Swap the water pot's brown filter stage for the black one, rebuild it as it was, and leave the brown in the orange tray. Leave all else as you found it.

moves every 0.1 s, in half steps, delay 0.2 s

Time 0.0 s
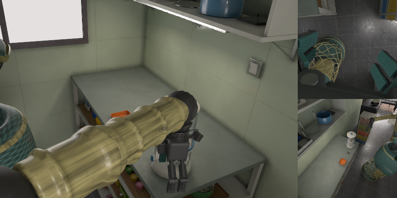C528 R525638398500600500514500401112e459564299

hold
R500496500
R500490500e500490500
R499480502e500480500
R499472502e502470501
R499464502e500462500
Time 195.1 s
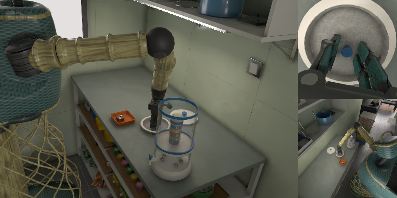C528 R524712580500600500469500405038e514569497

hold
hold
hold
hold
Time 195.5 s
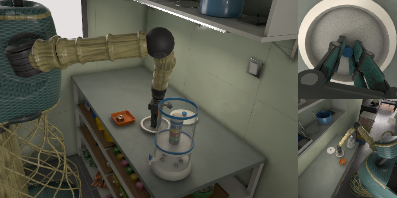C528 R524712580500600500469500405018e514569497

hold
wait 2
R500476500
R500450498
R502422492e488454465
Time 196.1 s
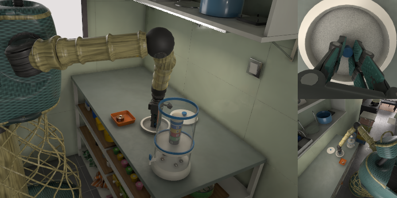C528 R524712580500600500469500405018e514569497

R503406484e483446449
R506396472e477438439
R508396462e472438431
R508396458e470442427
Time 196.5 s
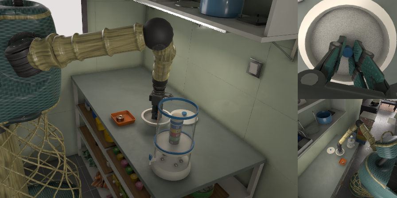C528 R525694577501600500469501405018e512559491

R508396456e466444430
R510398455e464450430
R510398455e462456430
R510396455e460458432
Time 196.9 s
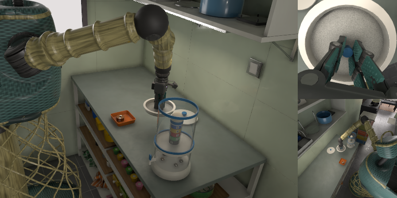C528 R526672568501600501469501405018e505546475

R510398455e459460436
R510398457e457464438
R510396455e457468440
R509398451e457474440
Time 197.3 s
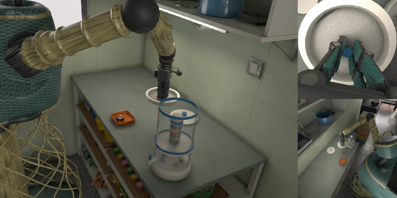C528 R528650558500600501469501405018e496536460

R511402445e455478438
R512416433498502502500e454490432
R516430419498502504500e454500424
R519450403500500506500e456516418
